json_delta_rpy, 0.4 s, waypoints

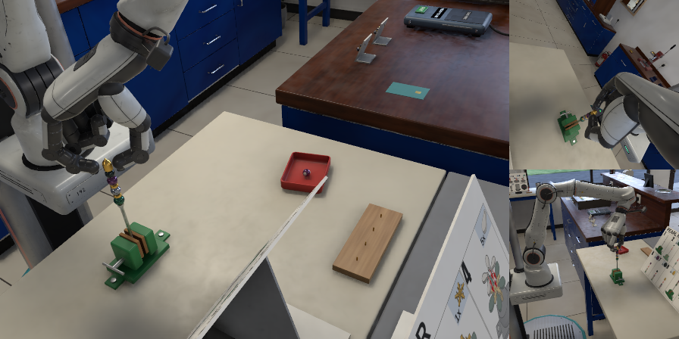R 496 -156 186, -1 0 -100, -76 -65 1, 7, tips 24 46 155, 25 86 156, 9 63 95, -14 60 81, -32 59 74. Camera 992 -450 579, -49 62 -61, 82 57 -8

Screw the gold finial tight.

{"arm": {"position": {"x": -0.4, "y": -2.1, "z": -0.1}, "rotation": {"roll": 0.2, "pitch": -0.3, "yaw": 27.5}, "grip": 0.04, "thumb": {"thumb_x": 1.1, "thumb_y": 0.8, "thumb_z": 0.0}, "index": {"index_x": -0.1, "index_y": 0.2, "index_z": 0.0}, "middle": {"middle_x": -0.5, "middle_y": -1.2, "middle_z": 9.5}, "ring": {"ring_x": 0.8, "ring_y": -1.9, "ring_z": 8.3}, "little": {"little_x": 1.6, "little_y": -3.1, "little_z": 8.8}}}
